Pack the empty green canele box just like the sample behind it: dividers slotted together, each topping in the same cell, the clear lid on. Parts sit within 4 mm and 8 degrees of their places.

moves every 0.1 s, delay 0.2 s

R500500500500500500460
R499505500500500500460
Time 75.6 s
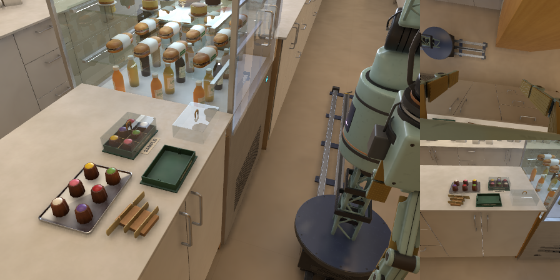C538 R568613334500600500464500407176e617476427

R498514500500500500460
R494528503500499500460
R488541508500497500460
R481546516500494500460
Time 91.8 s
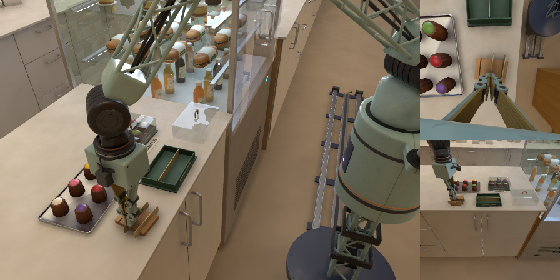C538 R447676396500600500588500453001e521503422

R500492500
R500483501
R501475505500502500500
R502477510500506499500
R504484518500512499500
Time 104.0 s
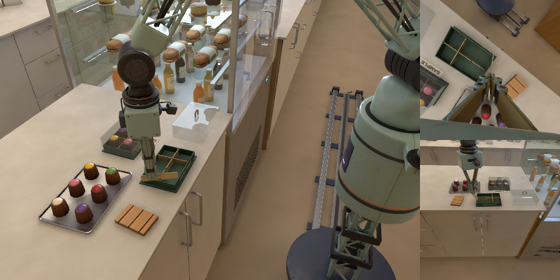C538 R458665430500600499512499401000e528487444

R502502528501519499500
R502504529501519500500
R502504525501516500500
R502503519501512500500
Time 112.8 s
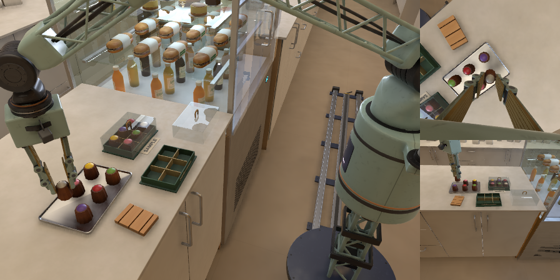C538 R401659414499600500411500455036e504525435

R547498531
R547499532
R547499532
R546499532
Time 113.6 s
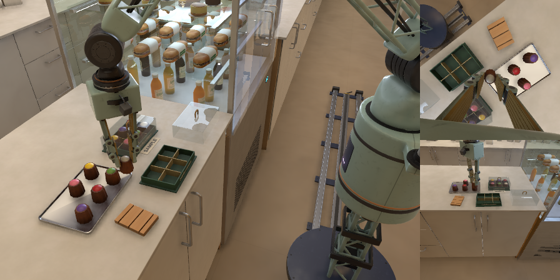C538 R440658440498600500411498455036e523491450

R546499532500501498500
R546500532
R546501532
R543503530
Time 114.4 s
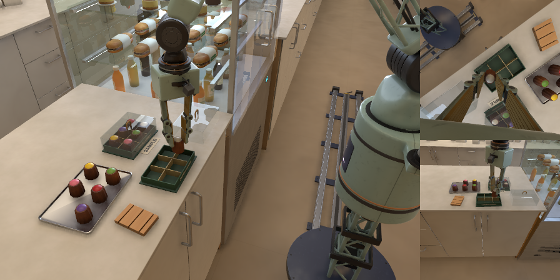C538 R476659464498600499410498456036e538474465

hold
hold
R500500500501500499500
hold
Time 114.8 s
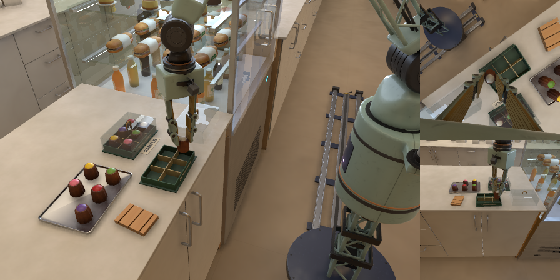C538 R478659465499600499410499456036e539473466

hold
R500505501
R499511501
R499521501
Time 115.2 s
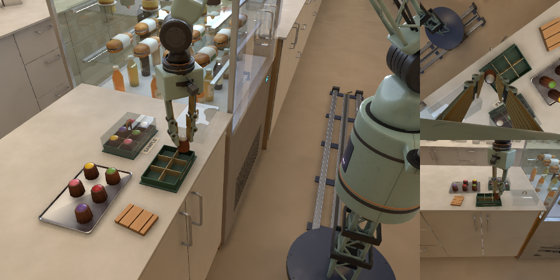C538 R478659465500600500410500456036e539473466

R500526501
R500524500
R500517500
R500510500
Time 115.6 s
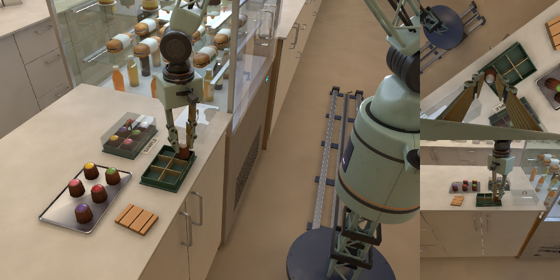C538 R478668466501600500410500456036e534478466

R500506500500500501512
hold
hold
hold
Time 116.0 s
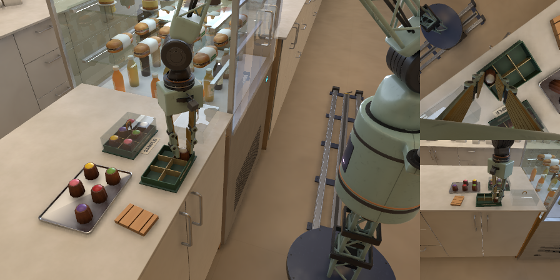C538 R478672466500600500410500456038e530482466

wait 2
R500493500
R499485500500500500506
R495478497
R489478492
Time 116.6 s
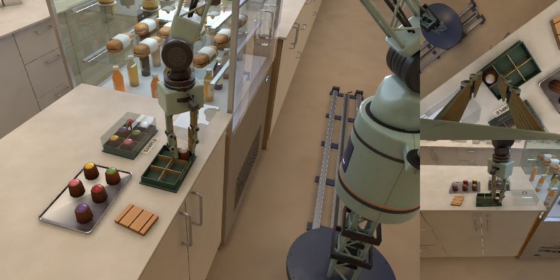C538 R478672466500600500410500456048e531481466

R477486482
R466494474
R458500468
R457501467
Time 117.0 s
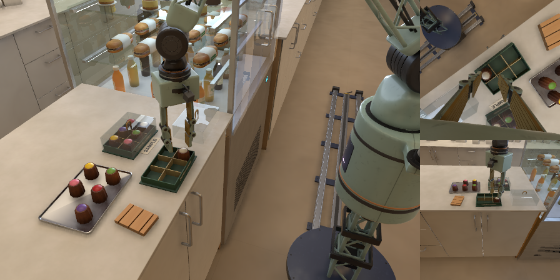C538 R474663462499600500410499456054e535477464

R457499467
R457500467499499501500
R456500468
R456500467
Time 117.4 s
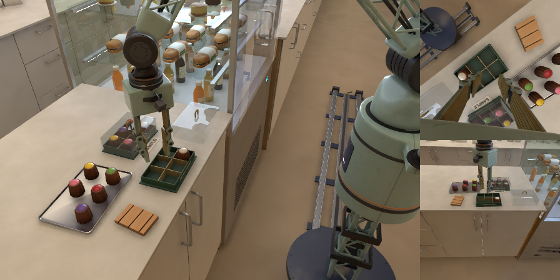C538 R456663449501600501410501456054e527485455

R456500467
R457501467
R457503468
R460504470
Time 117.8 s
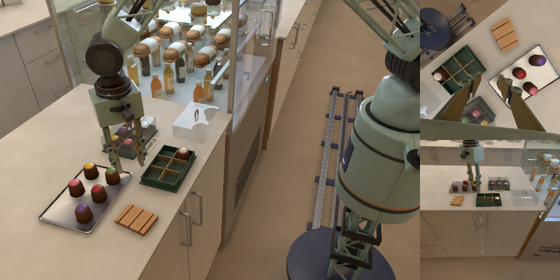C538 R438662436502600501411502455054e520495448

R468504476
R477504483
R487503491
R493502496
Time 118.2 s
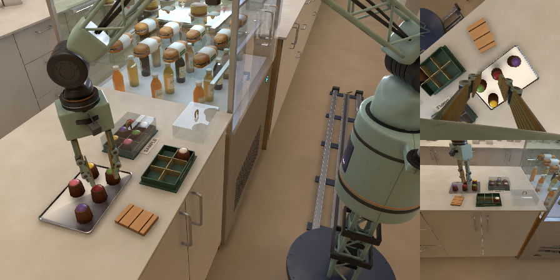C538 R422664424502600501411502455054e512507441

R498501498
hold
R500500500
hold
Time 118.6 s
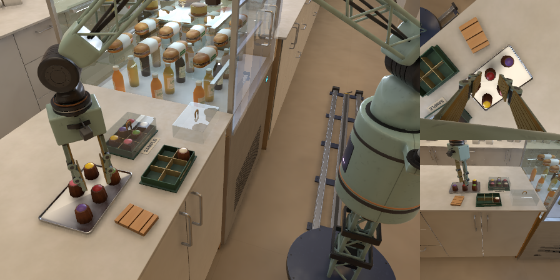C538 R418664422501600500411501455054e511510440

hold
hold
R500505500
R501510501
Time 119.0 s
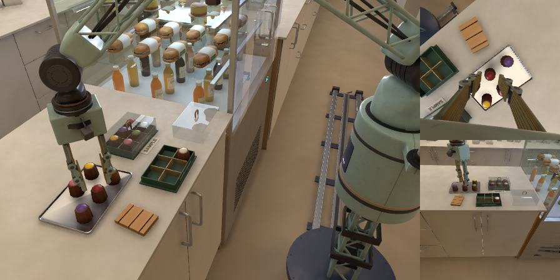C538 R418664422500600500411500455054e511510440

R501516501
R500517500
R500514500
R500508500
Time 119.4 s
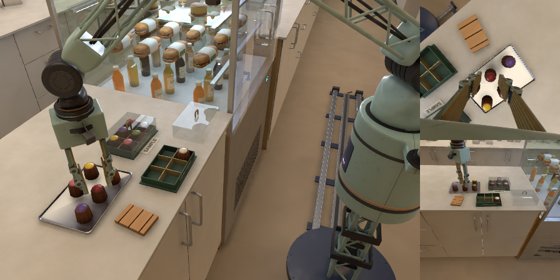C538 R418669422500600500411500455054e510512440

hold
hold
hold
R500500500500500500484
hold
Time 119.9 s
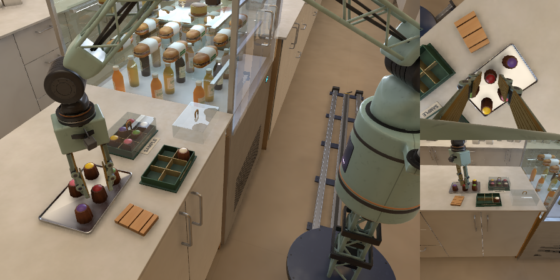C538 R418672422500600500411500455054e509514440

hold
hold
hold
hold
hold
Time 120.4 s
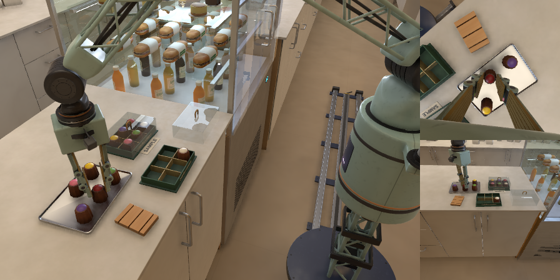C538 R418672422500600500411500455038e509514440

hold
R500500500500500500497
hold
hold
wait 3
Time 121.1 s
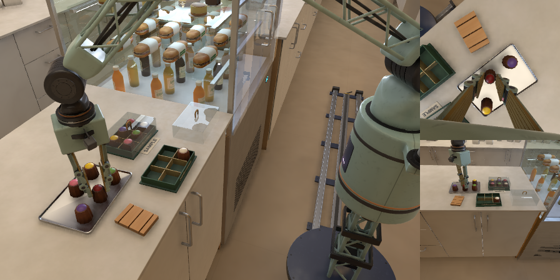C538 R418672422500600500411500455036e509514440

R500491500
R501481501
R504469504
R510465510
R520473522
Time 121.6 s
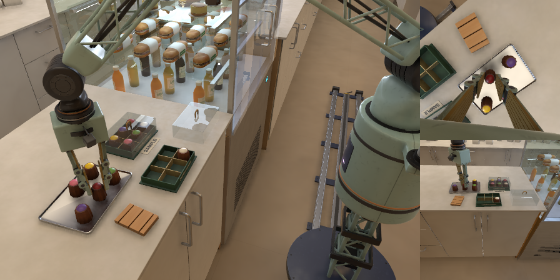C538 R418669422500600500411500455035e510512440

R530485533
R537496539
R539498541
R540498541
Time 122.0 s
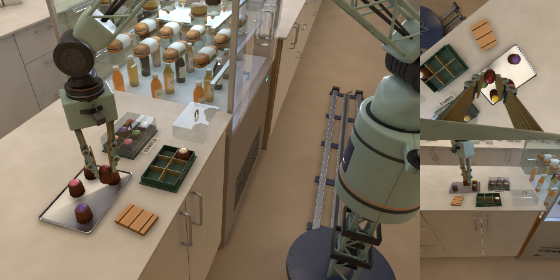C538 R426658430499600500411499455035e517499445

R539499541
R539499541
R539499542
R538501541
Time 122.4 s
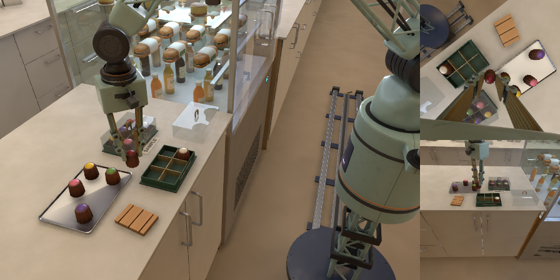C538 R442657446498600499411498455035e525488455

R536503538
R530504531
R521503523
R512503513
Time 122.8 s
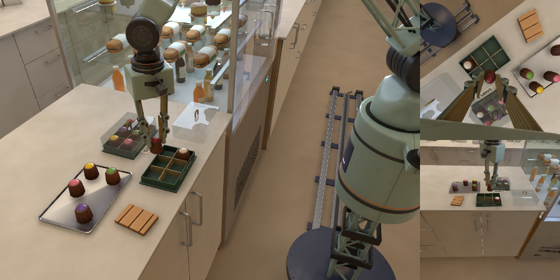C538 R459658463498600499411498455035e532480465

R505502506
hold
R501500500
hold
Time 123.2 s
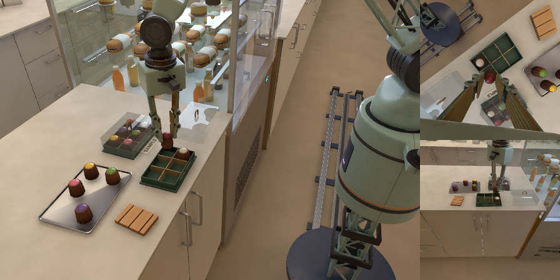C538 R465659470499600499411499455035e534478469

R500500500501500500500
hold
hold
R500506500
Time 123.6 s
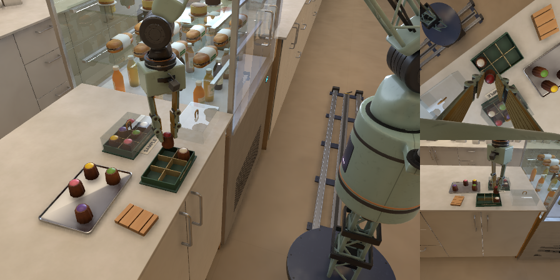C538 R465659470500600500411500455035e534478469

R500512500
R499522500
R499526500
R500525500
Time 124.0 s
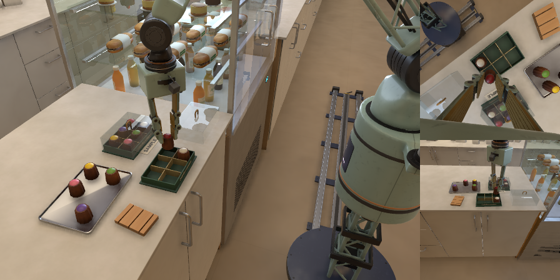C538 R465661470500600500411500455035e532480468

R500518500
R500509500
R500506500500500500512
hold
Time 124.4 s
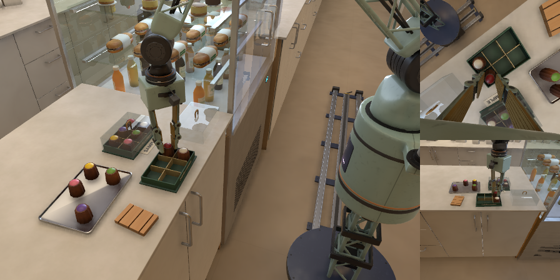C538 R465671470500600500411500455035e527486468

hold
hold
hold
hold
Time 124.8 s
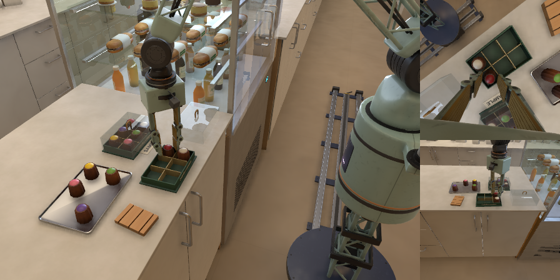C538 R465672470500600500411500455047e526487468

R500493500
R500485500500500500506
R496478497
R490478492
R477485483
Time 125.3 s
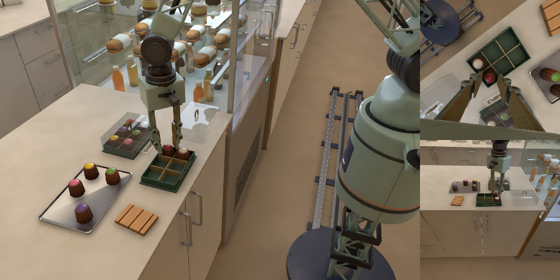C538 R465669470500600500411500455047e527485468

R467494476
R460500471
R457501469
R457500468
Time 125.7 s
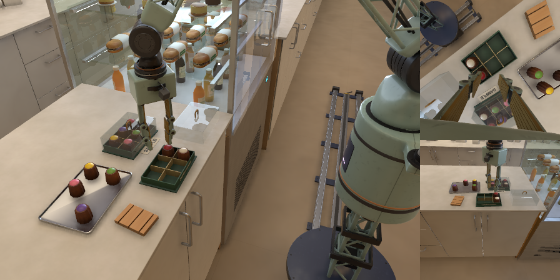C538 R456663464500600500411501455053e528484465

R456501468
R459503470
R462504472
R469505478
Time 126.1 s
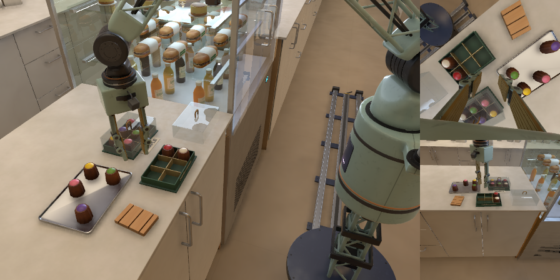C538 R439663451502600501411502455053e520494457

R478504484
R488502491
R494502496
hold
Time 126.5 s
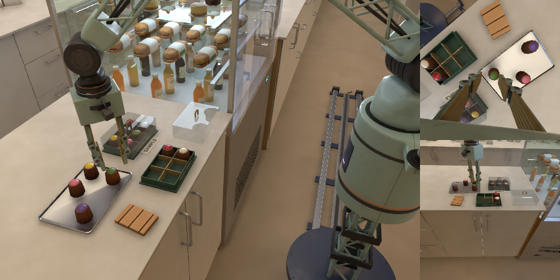C538 R426664442502600501411502455053e514503451

hold
hold
hold
hold
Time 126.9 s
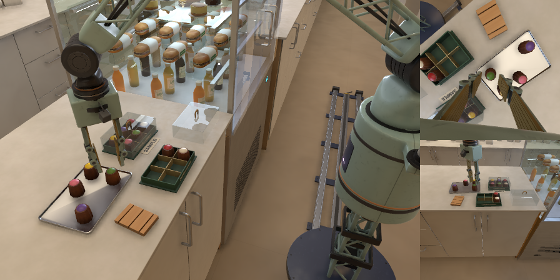C538 R424665441501600501411501455053e513504451

hold
hold
R500504500
R500509500
R499515500
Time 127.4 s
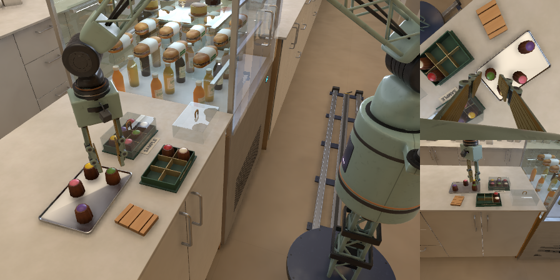C538 R424665441500600500411500455053e513504451

R499517500
R500514500
R501508500
R500502500
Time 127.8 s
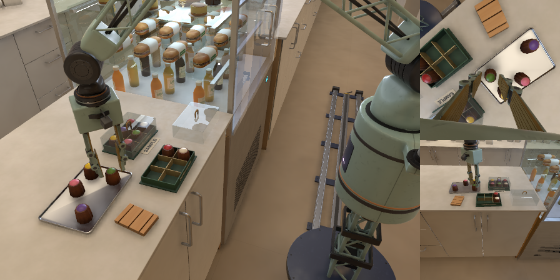C538 R424671441501600500411501455053e511507451

hold
R500500500500500501485
hold
hold
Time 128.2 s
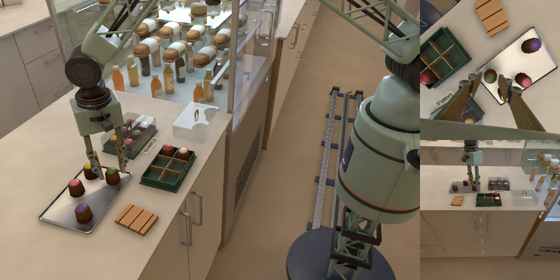C538 R424672441500600500411500455053e511508451

hold
hold
hold
R500501500500500500497
hold
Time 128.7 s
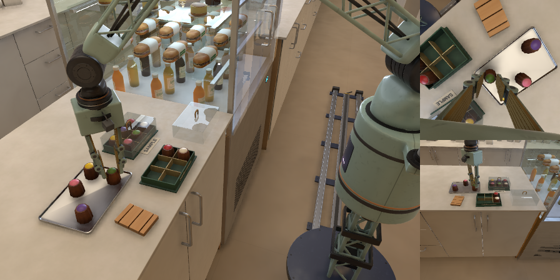C538 R424672441499600500411500455039e511507451

hold
hold
hold
hold
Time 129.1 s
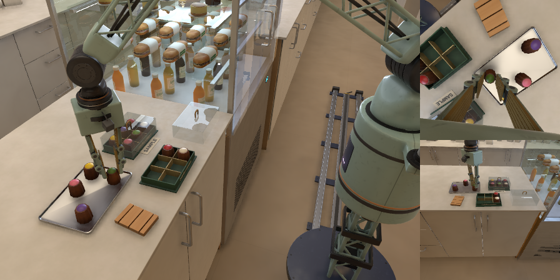C538 R424672441499600500411500455036e511507451

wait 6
R500493500
R500483500
R504470501
R512465503
R526472507
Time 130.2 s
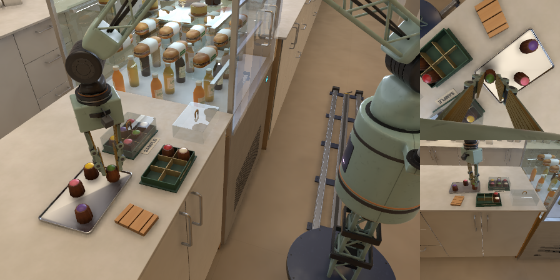C538 R424667441499600500411499455036e512506451

R540484510500500499500
R549494512
R552496513
R553498513
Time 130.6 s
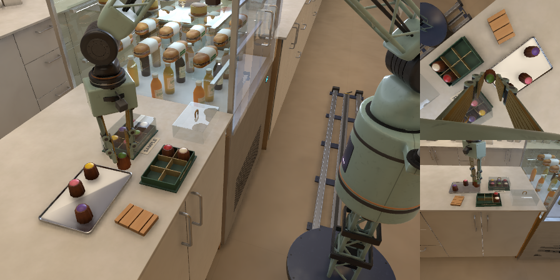C538 R436658444499600500411499455036e521493452

R552499513
R551501512
R548502512
R538504510
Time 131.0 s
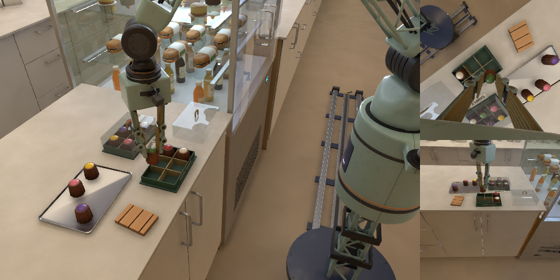C538 R458657449498600500411498455036e532481455

R526504507
R515503503
R508502502
hold
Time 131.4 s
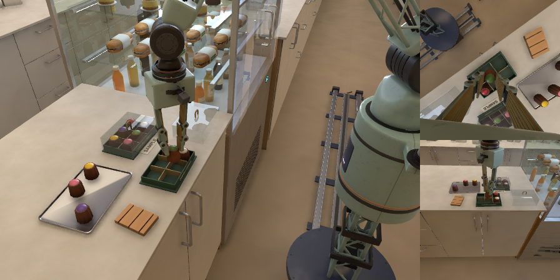C538 R473658452498600500411498455036e538475457

R500500500
hold
hold
R500505500
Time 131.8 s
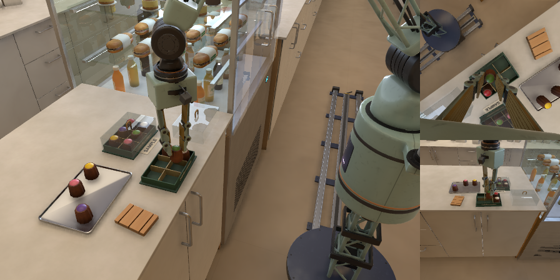C538 R474659452500600500411500455036e538475458

R500512501
R500522501
R500527500
R500524500
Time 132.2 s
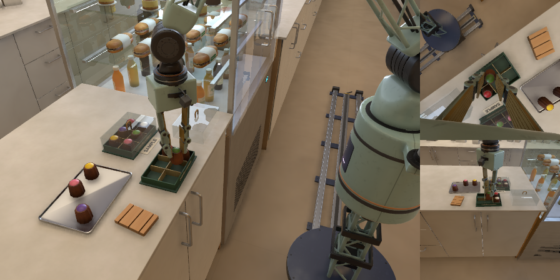C538 R474662452500600500411500455036e536476457

R500518500
R500510500
R500506500500500500512
hold
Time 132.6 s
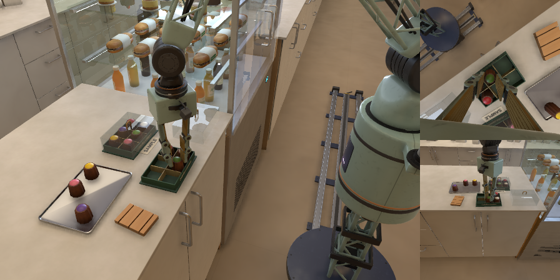C538 R474671452500600500411500455036e530482457

hold
hold
R500500500
hold
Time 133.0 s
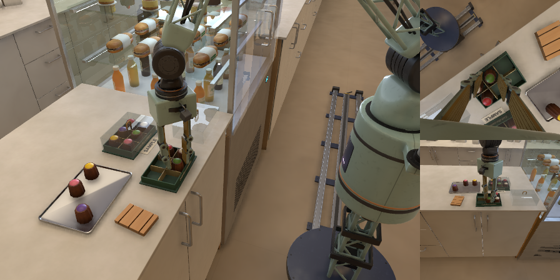C538 R474672452500600500411500455048e529483457

hold
R500492500
R499484499500500500506
R494477497
R485479495
R470487490
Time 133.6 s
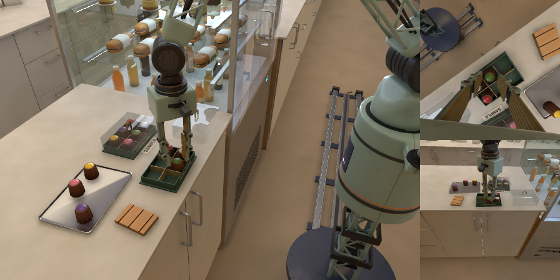C538 R474668452500600500411500455051e531481457

R457496485
R449501482
R447501481
R447500481
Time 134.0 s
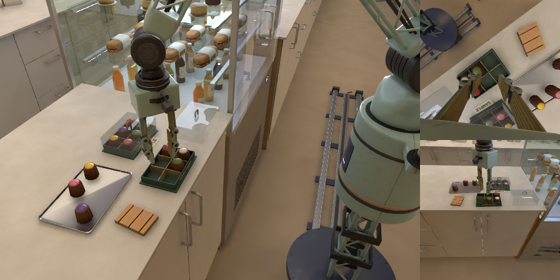C538 R460663448501600500411501455054e531482455

R446501481
R447501481
R447501481499500503500
R446502481
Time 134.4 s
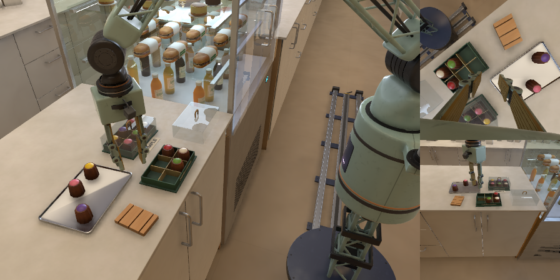C538 R438662440502600501411503455054e521494451

R447502481
R448502481
R450504482
R459506486
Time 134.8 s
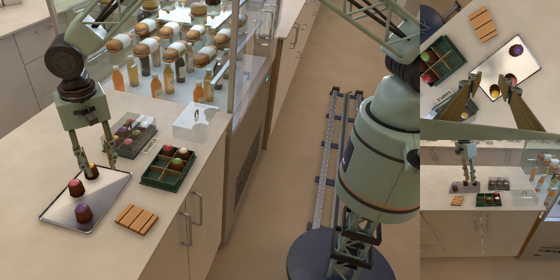C538 R416662433502600500411502455054e511508447

R471506490
R483504494
R491502497
hold
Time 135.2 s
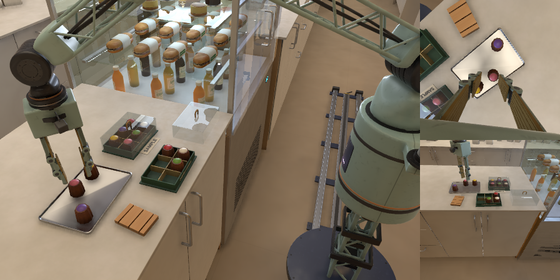C538 R401664428502600500411502455054e503523444

hold
R500500500
hold
hold
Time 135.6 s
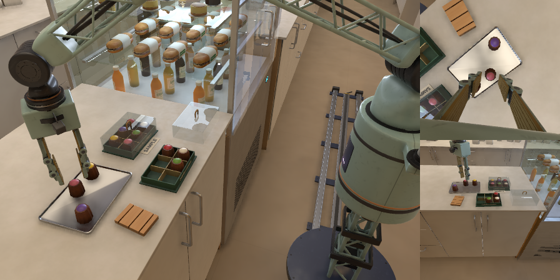C538 R400664427500600500411500455054e503524444

hold
R500505500
R500510500
R500517500
R500518500
